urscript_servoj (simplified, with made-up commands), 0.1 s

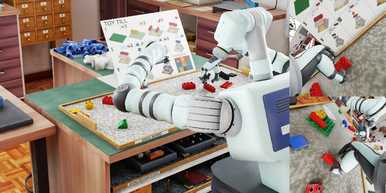R joints 75 66 -28 103 132 -98 1, 555 -177 36, 0 0 -100, 17 98 0, 12, tips 14 22 90, 14 57 92, 5 36 62. L joints 97 40 -49 85 83 -115 101, 695 83 33, 0 0 -100, -99 -14 0, 30, tips 13 -10 91, 13 -68 92, 5 -37 62. Torso joints 76. Camera -785 1135 723, 75 -55 -37, -59 -81 1
right: servoj([1.3091, 1.1486, -0.4890, 1.8027, 2.3110, -1.7092, 0.0188])
right: rq_move(218)
right: set_thumb([0.014, 0.022, 0.090])
right: set_index([0.014, 0.057, 0.092])
right: set_middle([0.005, 0.036, 0.062])
left: servoj([1.6991, 0.6921, -0.8514, 1.4756, 1.4506, -2.0096, 1.7636])
left: rq_move(161)
left: set_thumb([0.013, -0.010, 0.091])
left: set_index([0.013, -0.068, 0.092])
left: set_middle([0.005, -0.037, 0.062])
set_torso([0.076])

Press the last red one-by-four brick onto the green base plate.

right: servoj([1.3109, 1.1489, -0.4893, 1.8018, 2.3119, -1.7098, 0.0193])
right: rq_move(217)
right: set_thumb([0.014, 0.022, 0.091])
right: set_index([0.014, 0.057, 0.091])
left: set_thumb([0.013, -0.009, 0.091])
left: set_middle([0.005, -0.037, 0.063])
